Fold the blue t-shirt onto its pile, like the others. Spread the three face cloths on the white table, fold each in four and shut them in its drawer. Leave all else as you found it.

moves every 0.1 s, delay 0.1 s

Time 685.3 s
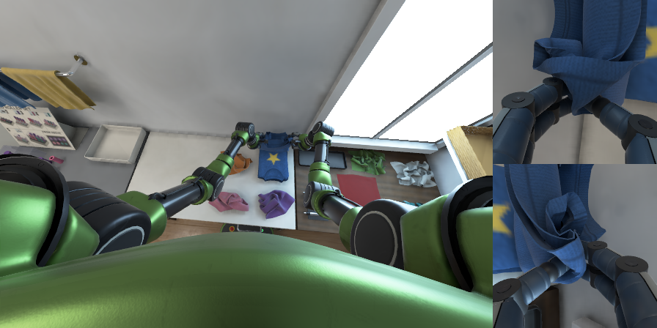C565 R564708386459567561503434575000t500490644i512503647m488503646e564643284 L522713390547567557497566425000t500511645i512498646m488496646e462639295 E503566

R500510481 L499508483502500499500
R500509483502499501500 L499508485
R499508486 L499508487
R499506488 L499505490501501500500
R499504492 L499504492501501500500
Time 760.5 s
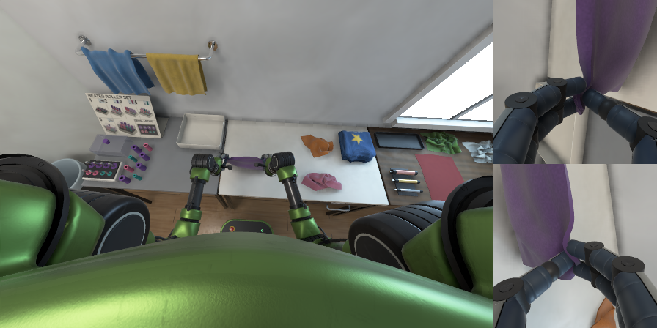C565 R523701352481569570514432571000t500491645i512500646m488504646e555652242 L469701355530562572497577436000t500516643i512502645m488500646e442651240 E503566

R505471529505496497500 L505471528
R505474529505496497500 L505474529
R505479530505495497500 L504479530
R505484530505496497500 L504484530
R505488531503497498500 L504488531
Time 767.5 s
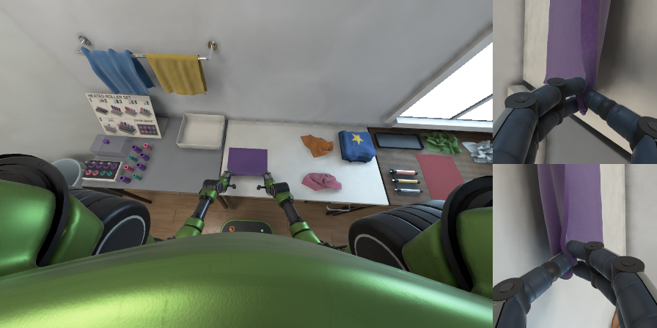C565 R527741340479554582503417555000t500491645i512500646m488504646e557651233 L472741343530553579497583445000t500516643i512502645m488500646e440650237 E503566

R499512474505500500500 L498513473506500500500
R499510478504500500500 L498510478505500500500
R499508481504500500500 L498508481504500500500
R500506485 L499506485
R500504489502500500500 L499504488502501500500
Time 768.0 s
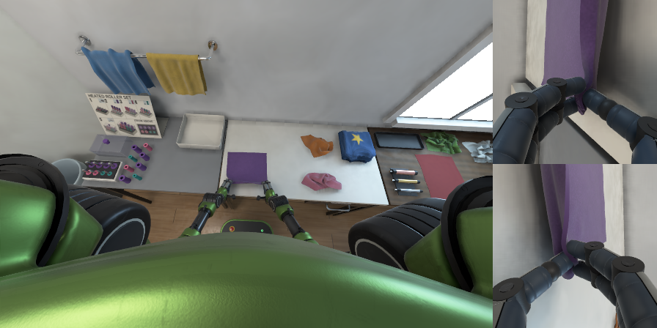C565 R527747329479547586503413549000t500491645i512500646m488504646e561649227 L472747332530547583498588452000t500516643i512501645m488500646e437649231 E503566

L499502493
R500501497
L500500499500500500500
hold
hold
R500500498501500499500 L499500498501500500500
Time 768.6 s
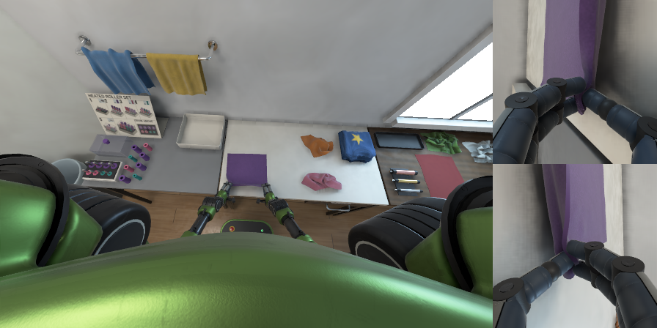C565 R526748326479546586503412547000t500491645i512500646m488504646e562649226 L471748329531545584498588453000t500516643i512501645m488500646e437649230 E503566

R501501495502500499500 L498501496502500500500
R501502492503500500500 L497502493502500500500
R501502491503500500500 L497502491503500500500
R501503490504500500500 L496503489503500500500
R501503490 L496503489504500500500
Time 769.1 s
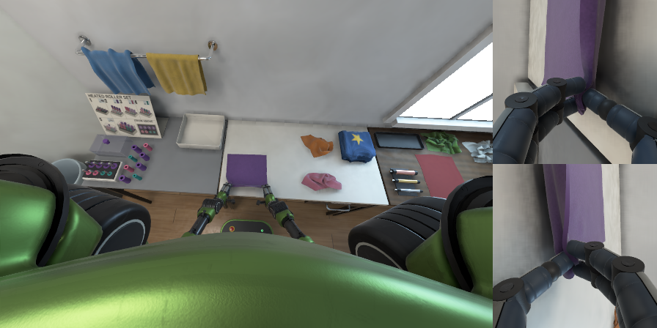C565 R526748324479543588502411545000t500491645i512500646m488504646e563649226 L471748327531543585498589455000t500516643i512501645m488500646e436648229 E503566

R501503491503500500500 L496503491
R501502492 L497502492502500500500i500515491
R502501495502500499500
L498500497501500500500
hold
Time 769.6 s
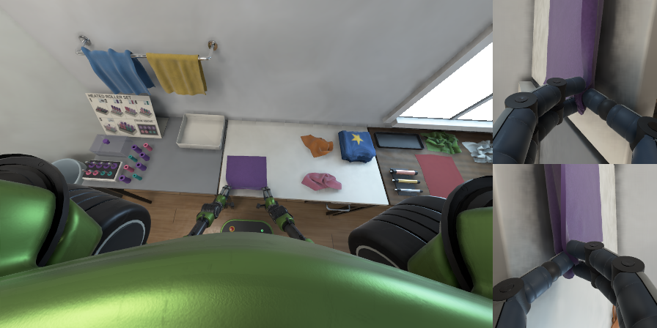C565 R526749321478539589502409541000t500491645i512500646m488504646e565649225 L470750324531540586498591459000t500516643i512501645m488500646e435648227 E503566

R502500499500501500500
L499500499
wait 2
Rt500525486i500481489 Lt500481492
Rt500517491i500490493m500490494 Lt500487495i500506495m500509493
Rt500500498i500508499m500505499 Lt500498500i500490500m500493499
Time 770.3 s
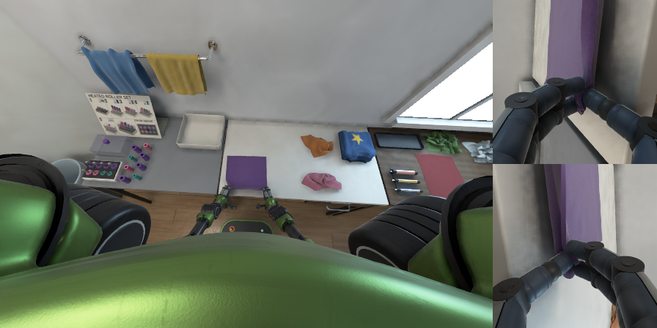C565 R527749321479539590502408540000t500491645i512500646m488504646e565649225 L470750324531539587498591459000t500515643i512501645m488500646e435648227 E503566

Rt500489500i500520500m500515500 Lt500506502i500481501m500482500
Rt500486501m500516500 Lt500508503i500480501m500482500
Rt500487502i500517501 Lt500508503i500484501m500484500
Rt500494501i500507501m500506501 Lt500503501i500493501m500493500
Rt500499500i500502500 Lm500498500
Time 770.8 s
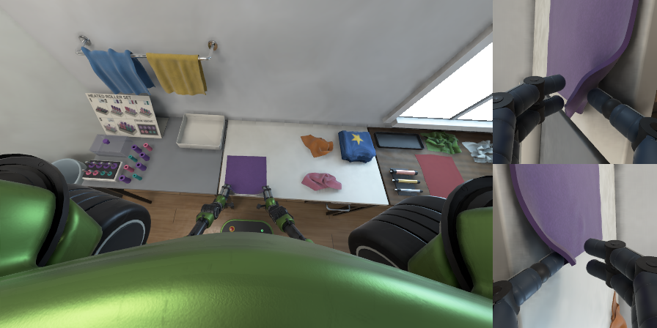C565 R527749321479539590502409540023t500479645i512519646m488520646e565648225 L469750324531539587498591459024t500522645i512480646m488480646e436648227 E503566

Ri500499500
Rm500499500 Li500501500m500501500
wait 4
L500500500
hold
hold
R501500496 L499500497
R502500491 L497500492
R504499484 L494499485
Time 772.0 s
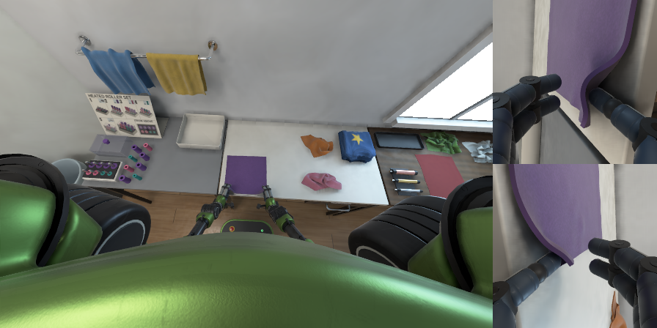C565 R527749320479539590502409540026t500478645i512521647m488521647e565648225 L469750324531539587498591459026t500522645i512479647m488479646e436648227 E503566

R505498479 L493498480
R505497479 L492497479
R505496481499500500500 L493496482
R504494486497500500500 L495494486497500500500
R503491490494500500500 L497491491494500501500
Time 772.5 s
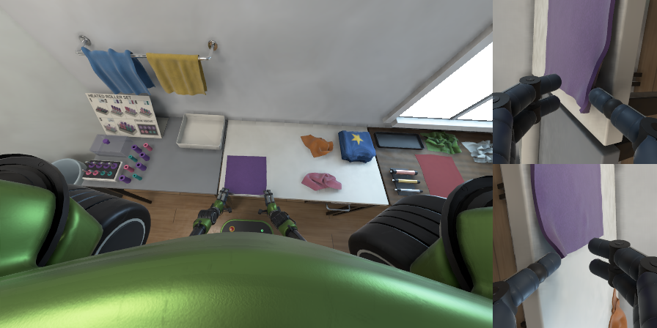C565 R529749313479539589502409541026t500478645i512521647m488521647e570646220 L466749316531539587498591459026t500522645i512479647m488479646e435646221 E503566

R502487494492500500500 L497487494492500501500
R501484495491500501500 L497484495491500501500
R501480496491500501500 L497481496491500500500
R501478496491500501500 L498478497491500500500
R500475498491500501500 L499476498492500500500
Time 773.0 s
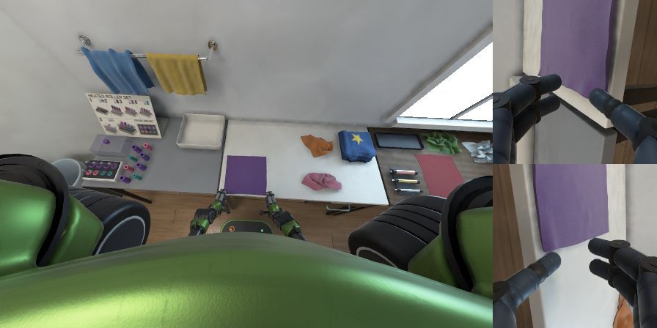C565 R530743309479550584503414551026t500478645i512521647m488521647e571643213 L465743313531550581497586449026t500522645i512479647m488479646e435643213 E503566

R500476498492500500500 L500475499492500501500
R500479500494500500500 L500479499494500501500
R500485500496500500500 L500485500495500500500
R500491501 L500492500
hold
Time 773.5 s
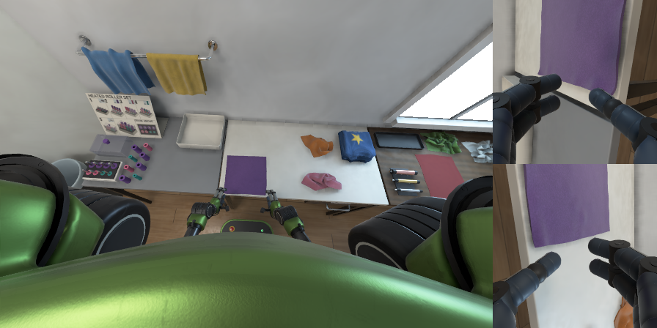C565 R530733308479559578503421561026t500478645i512521647m488521647e570641207 L465733312530559575497579439026t500522645i512479647m488479646e435641209 E503566

L500499500
R500500500
hold
B500499500
B500495500
B501489500
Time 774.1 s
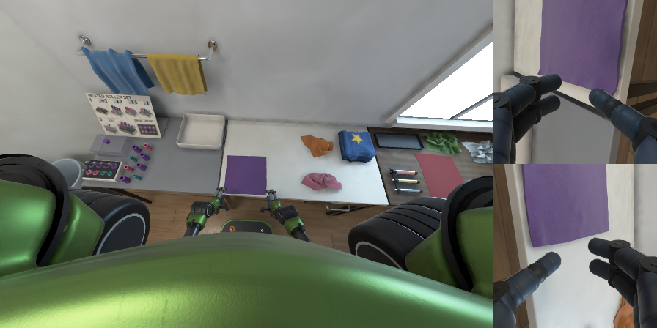C565 R530732308479559578503421561026t500478645i512521647m488521647e570641207 L465733312531559575497579439026t500522645i512479647m488479646e436640209 E503566

B501481500
B501472500
B502465499
B503458499
B503452500
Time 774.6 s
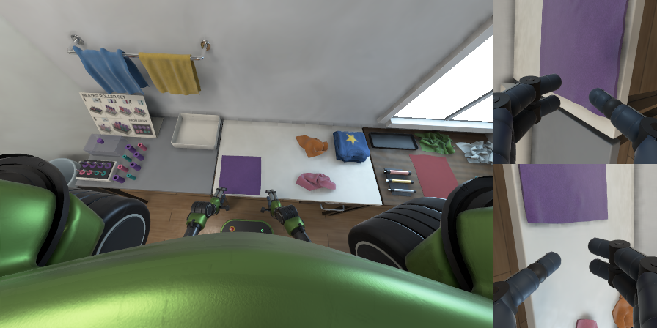C565 R531732308479559578503421561026t500478645i512521647m488521647e571641207 L466733312531559575497579439026t500522645i512479647m488479646e437640209 E503566

B503447500
B503443499
B503440499
B503437499
B503435500
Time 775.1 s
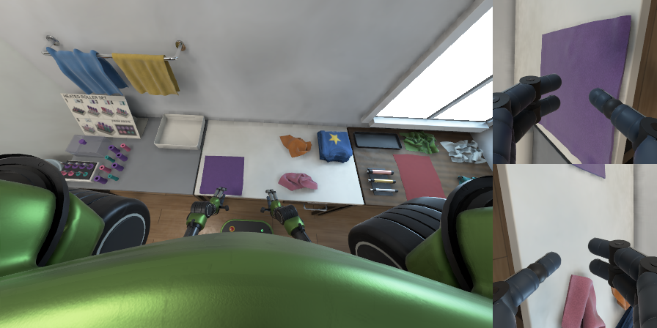C565 R531732308479559578503421561026t500478645i512521647m488521647e570641207 L465733312531559575497579439026t500522645i512479647m488479646e436640209 E503566

B503434500
B504435499
B504437499
B503439499
B503443500
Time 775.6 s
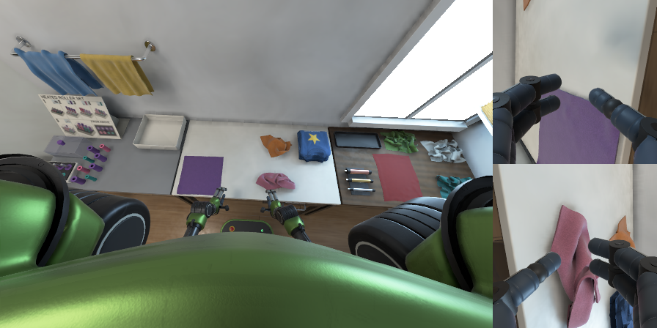C565 R530732308479559578503421561026t500478645i512521647m488521647e569641207 L464732312530559575497579439026t500522645i512479647m488479646e435640209 E503566

B503447500
B502452499
B502458499
B502465500
B502472500
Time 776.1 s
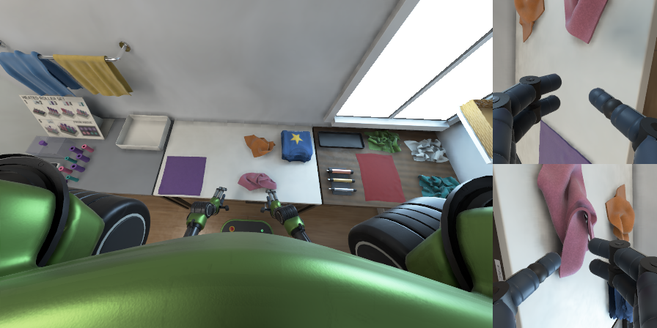C565 R530732308478559578503421561026t500478645i512521647m488521647e569641207 L464732312530559575497579439026t500522645i512479647m488479646e435640209 E503566

B501480500
L497500500500500500500 B501488500
hold
L498500500
hold
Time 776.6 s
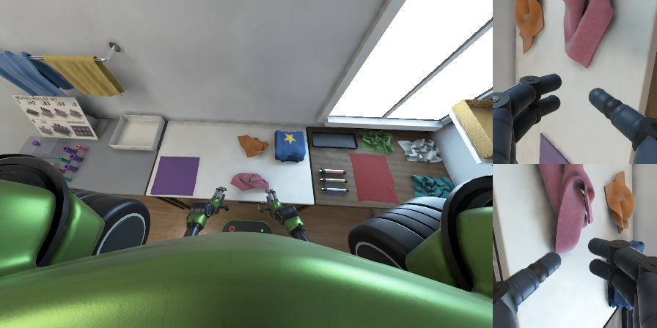C565 R529732308478559578503421561026t500478645i512521647m488521647e569641207 L464732312530559575497579439026t500522645i512479647m488479646e435640209 E503566

hold
hold
hold
R501500501499501501500t500495500i500505500m500505500 L502500501499498500500t500505500i500495500m500495500
R499500503498503501500t500492500i500508500m500508500 L501500502498497499500t500508500i500493500m500492500
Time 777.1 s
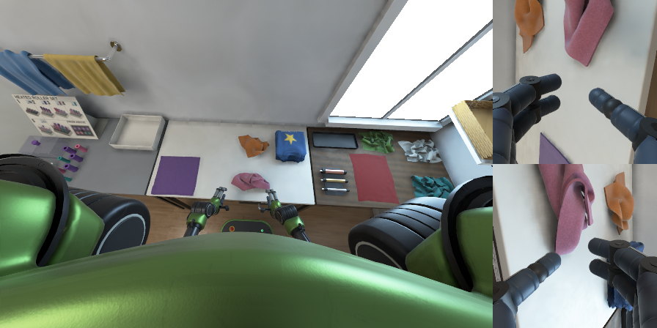C565 R530732308479559578503421561026t500478645i512521647m488521647e570641207 L465732312530559575497579439026t500522645i512479647m488479646e436640209 E503566

R498499505497505502500i500507500m500507500 L501500503497495498500i500493500
R497499506496506502500 L501500504495493497500i500496500
R497499508494508503500t500499500 L503501506494490497500t500501500
R497499510493510504500 L503501507492488496500
R497499512492512505500 L504501509491486496500
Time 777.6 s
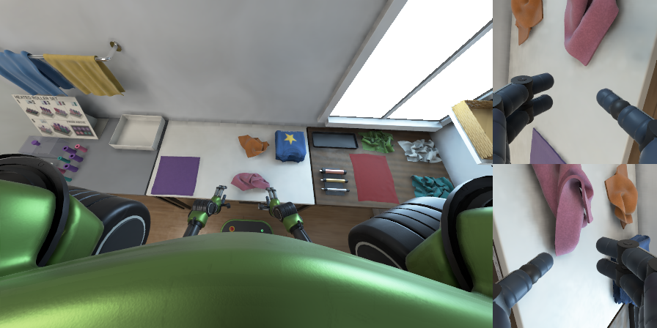C565 R530732310483563576510424565041t500470645i512529647m488529647e569642209 L466733313525563574505575434041t500530645i512472647m488471646e434641211 E503566

R496499513491514505500 L505501509490484495500
R496499513490514505500 L505501510490484495500
R496499514490515506500 L505501510489483495500
R496499514490515506500 L504500510489483494500
R496499514490515506500 L505500510489483494500
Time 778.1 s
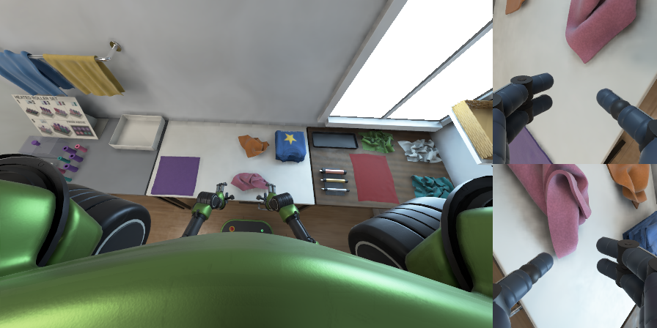C565 R528732316493572569530436570042t500470645i512529647m488529647e566646216 L467734317513572568527563428042t500530645i512471647m488471646e433644218 E503566

R496498514489515506500 L505501510489483494500
R496498514489515506500 L505501510489483495500
R497499514490515505500 L505501510489483495500
R496499514490514505500 L505501510489483494500
R496499514490515506500 L504501511489483494500
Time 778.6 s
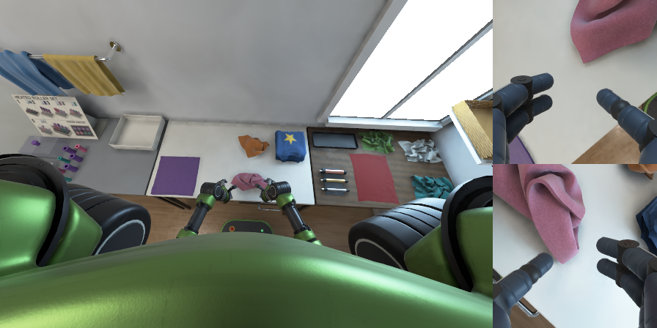C565 R527732322501582557553451569042t500470645i512529647m488529647e561649225 L469734321502583556552547429042t500530645i512471647m488471646e435648226 E503566

R496498514490515506500 L504501511489483494500
R497499513490515506500 L504501510489483495500
R497498514490515506500 L504500510489483495500
R497499514490515506500 L504500510489483495500
R497498514490515506500 L504501510490482494500
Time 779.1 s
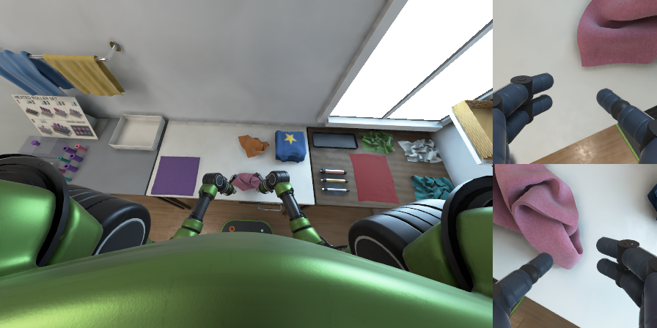C565 R525732328505590542572467561042t500470645i512529647m488529647e557651235 L471735326497591541574530439042t500530645i512471647m488471646e439650235 E503566

R496499513490514506500 L504501510490482494500
R496498514490514506500 L504501510490483495500
R497499514490515505500 L504501510489483495500
R497499513490515505500 L504501509489484495500
R498499512491513505500 L504500509490485495500
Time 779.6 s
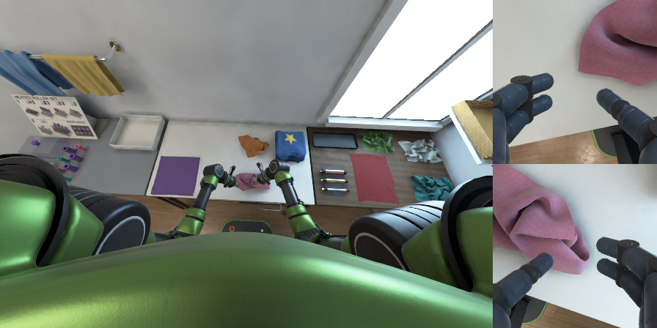C565 R524731334504596526587484546042t500470645i512529647m488529647e554652246 L473736330496597524590514459042t500530645i512471647m488471646e442651244 E503566

R498499510492512505500 L503500507492486495500
R498499508493510504500 L503500506493488496500
R498499506495508503500 L502500505494490497500
R499498505496506502500 L501500504496493498500
R499499504497505502500 L501500502497495498500
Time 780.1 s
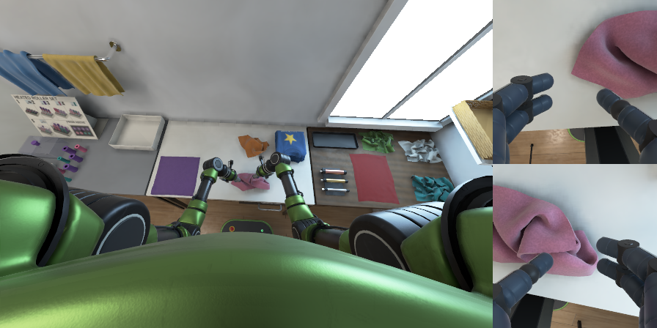C565 R523731338501599513595495531042t500470645i512529647m488529647e552652254 L474736333499600510597503478042t500530645i512471647m488471646e443652251 E503566

hold
L500500500
hold
hold
hold
hold
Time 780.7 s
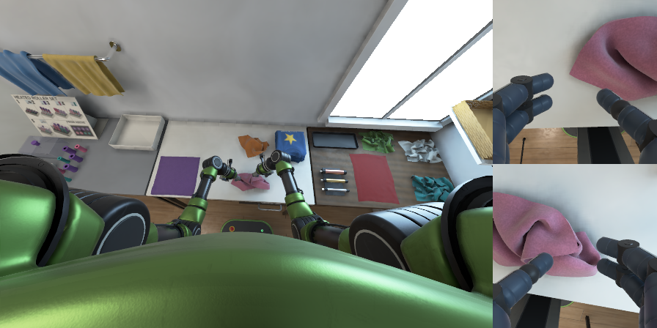C565 R522731340500599510596497527042t500470645i512529647m488529647e552651256 L474737334500600507598501482042t500530645i512471647m488471646e444652253 E503566

hold
L500499498
R499499498
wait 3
R500501500499500501500t500504500i500496500m500496500 L500501501499501500500t500496500i500504500m500503500
R501503500498501503500t500506499i500495499m500495499 L501504503499504499500t500496499i500503499m500502500
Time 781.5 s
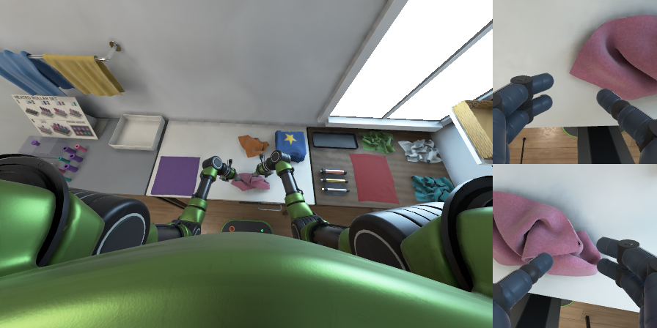C565 R522731339500599510596497527042t500470645i512529647m488529647e552651256 L474736334500600507598501482042t500530645i512471647m488471646e444652253 E503566

R501506500496502505500t500503500i500497500m500497500 L503507506498507498500t500488497i500509498m500508499
R501508501495502507500t500507499i500495499m500495499 L505510508497510497500t500498500i500502500m500501500
R501510501494502509500t500500501i500499500m500500501 L505513509496511496500t500492498i500507499m500507499
R501512501494502510500 L505515508495512496500t500504502i500498501m500499501
R501513500493503510500m500501500 L503515506495512496500m500499501
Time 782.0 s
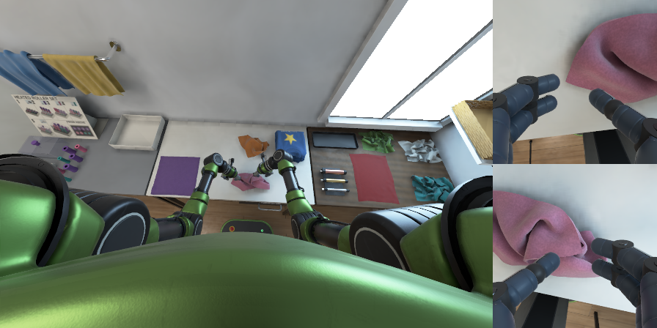C565 R522734340492600504597507525029t500477645i512523646m488523646e552651261 L476740337504600503596497471028t500522644i512478646m488476646e445651262 E503566

R500513500493503509500t500498500 L503515504495512496500i500496501
R500513499495502508500 L502516502497509497500
R500513499497501507500i500501500 L501517501498506498500t500501500
R500513499498500506500 L501517499
R500513499499500504500 L501517499
